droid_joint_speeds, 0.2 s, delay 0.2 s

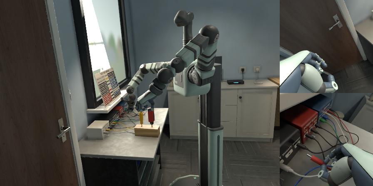R joints 92 59 41 86 55 24 76, 424 -521 83, 48 -3 -88, -54 -79 -27, 0, tips 14 30 91, 16 44 92, 5 38 53, -9 36 47. L joints 169 34 -23 107 -7 -26 -39, 478 381 406, -3 -17 -99, -99 16 0, 13, tips 14 -21 91, 14 -58 92, 6 -37 62, -8 -34 56. Torso joints 833. Base. Camera 700 1270 739, -22 -94 -25, -97 25 -8

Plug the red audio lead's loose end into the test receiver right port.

[-0.34, -0.27, 0.01, -0.52, -0.25, -0.22, -0.06, 1.00, 0.000, 0.000, 0.000, 0.000, 0.000, 0.000, 0.000, 0.000, 0.000, 0.000, 0.000, 0.000, 0.00, 0.00, 0.00, 0.00, 0.00, 0.00, 0.00, 0.83, 0.000, 0.000, 0.000, 0.000, 0.000, 0.000, 0.000, 0.000, 0.000, 0.000, 0.000, 0.000, 0.000, 0.000, 0.000, 0.00]
